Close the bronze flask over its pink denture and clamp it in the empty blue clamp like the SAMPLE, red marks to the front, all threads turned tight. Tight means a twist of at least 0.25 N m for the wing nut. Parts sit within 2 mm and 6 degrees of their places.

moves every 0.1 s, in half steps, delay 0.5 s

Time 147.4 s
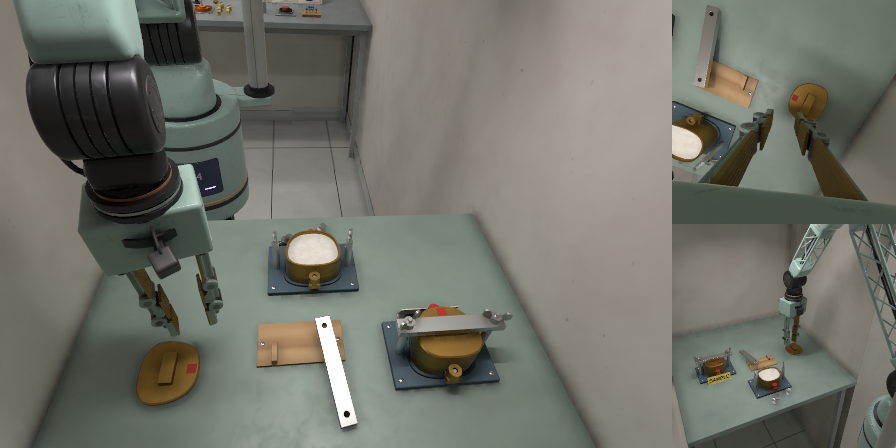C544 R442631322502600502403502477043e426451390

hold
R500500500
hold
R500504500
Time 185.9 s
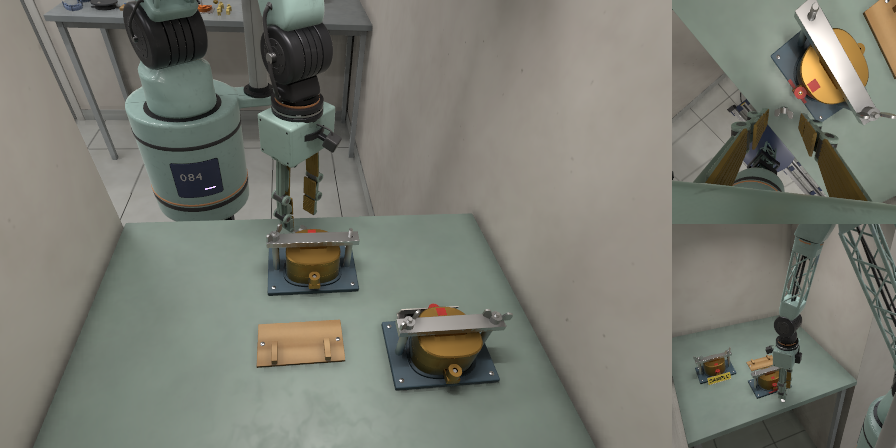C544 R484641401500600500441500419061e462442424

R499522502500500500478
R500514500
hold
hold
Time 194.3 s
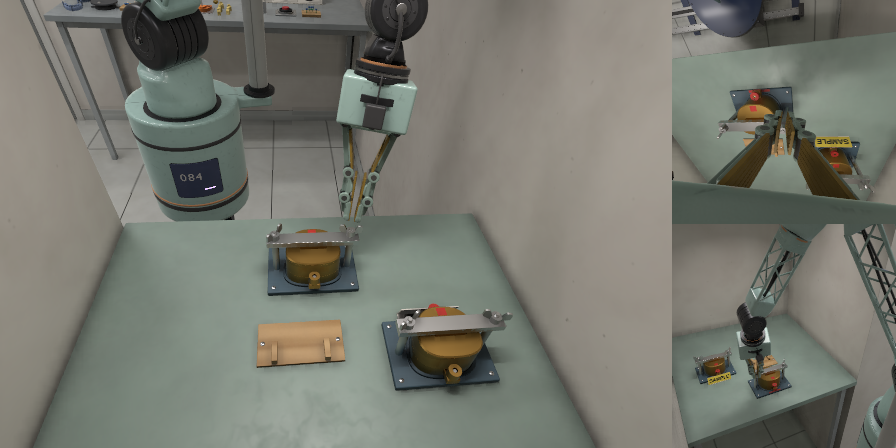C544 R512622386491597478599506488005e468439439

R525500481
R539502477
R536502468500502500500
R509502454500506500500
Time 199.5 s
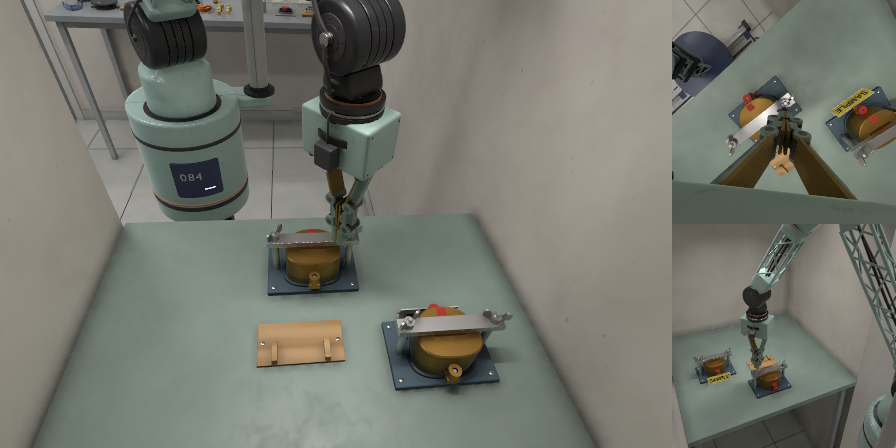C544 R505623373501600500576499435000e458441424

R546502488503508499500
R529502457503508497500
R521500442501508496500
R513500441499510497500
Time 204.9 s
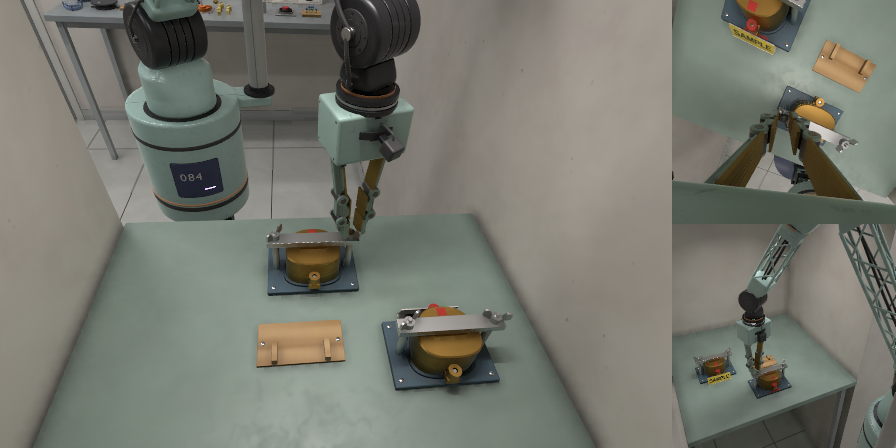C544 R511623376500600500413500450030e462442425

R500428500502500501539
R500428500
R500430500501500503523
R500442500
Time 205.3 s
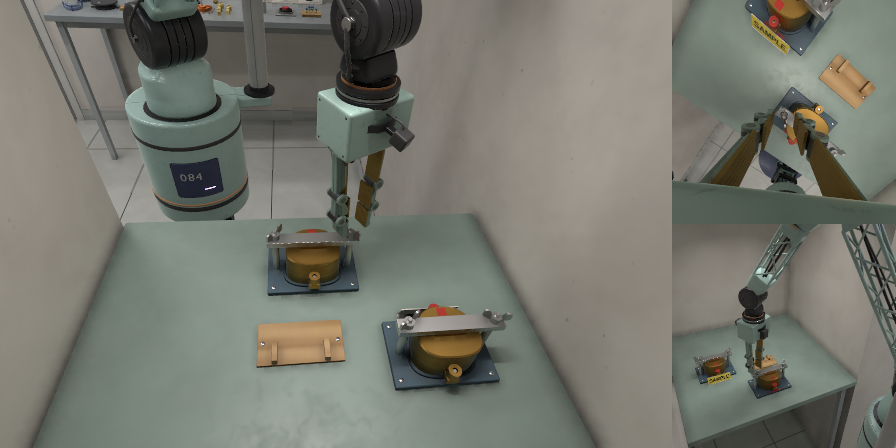C544 R511617376500600500419500441043e458439429

R501456498
R500478500
hold
R502502501500500500500
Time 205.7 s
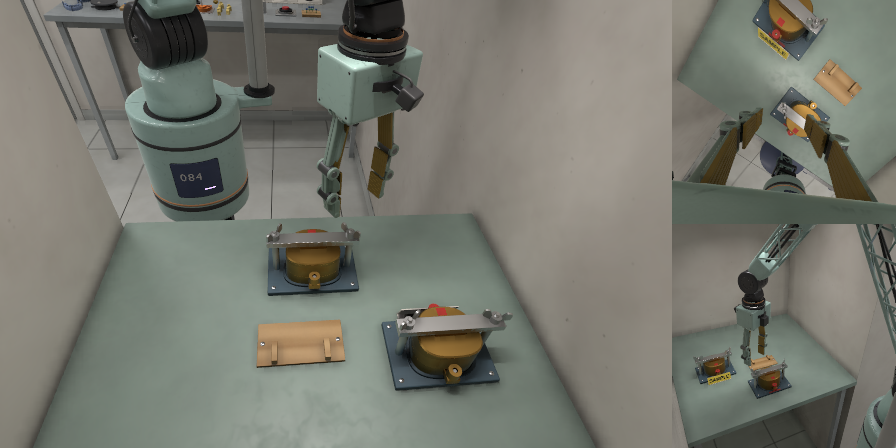C544 R511601376501600500419500441091e450433437

hold
hold
hold
hold
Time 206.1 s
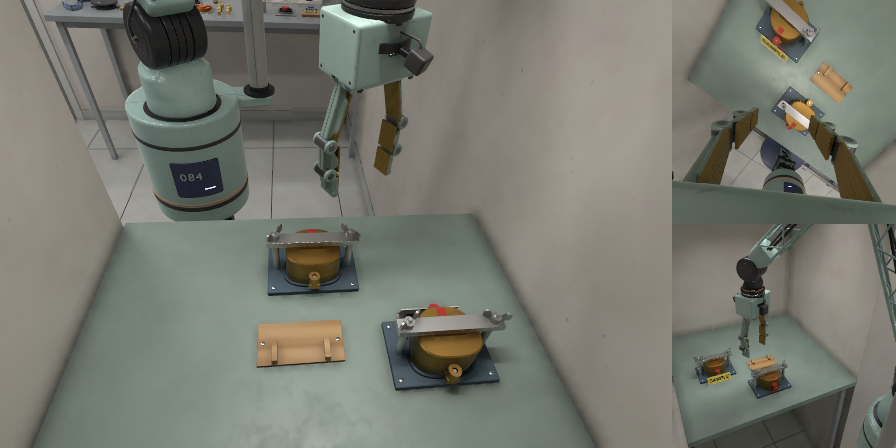C544 R511593376500600500419500441100e448431440

hold
hold
hold
hold
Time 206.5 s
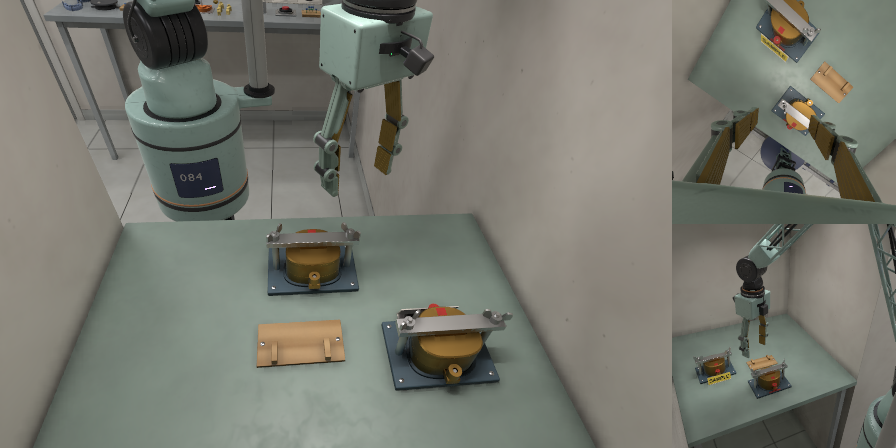C544 R511593376500600500419500441100e448431440

hold
hold
hold
hold
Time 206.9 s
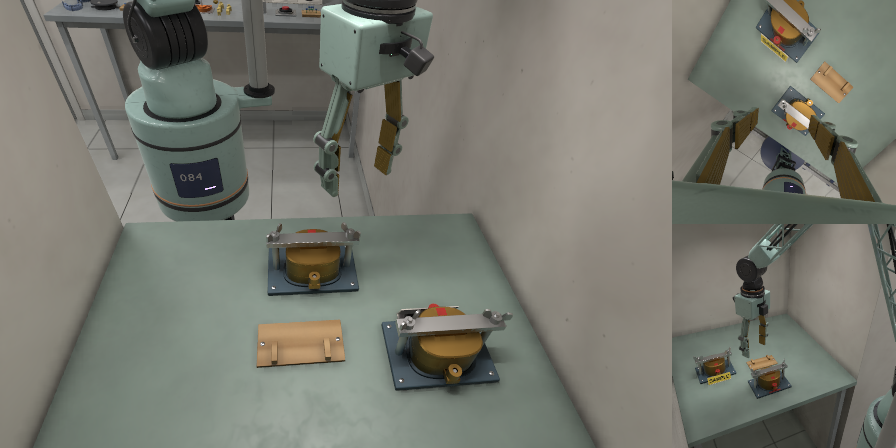C544 R511593376500600500419500441100e448431440

done
